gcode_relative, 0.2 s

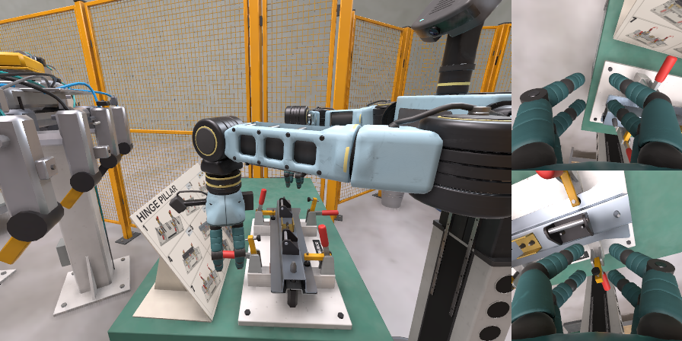R 404 -157 211, 0 0 -100, -34 -94 0, 27, tips 19 -22 131, 19 22 131, -19 22 131, -19 -22 131. L 583 235 208, 0 -1 -100, 17 -99 1, 26, tips 19 21 131, 19 -21 131, -19 -22 131, -19 22 131. Base. Camera 521 611 487, 2 -96 -29, -100 -2 -2

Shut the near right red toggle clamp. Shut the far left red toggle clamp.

T1 G91 G1 X-0.1 Y-1.4 Z-0.2 A0.0 B0.0 C0.0 S27.6
T2 G91 G1 X-0.1 Y-1.4 Z0.4 A0.0 B0.0 C0.0 S26.8
M100 (base) -0.7 -7.7 -5.8
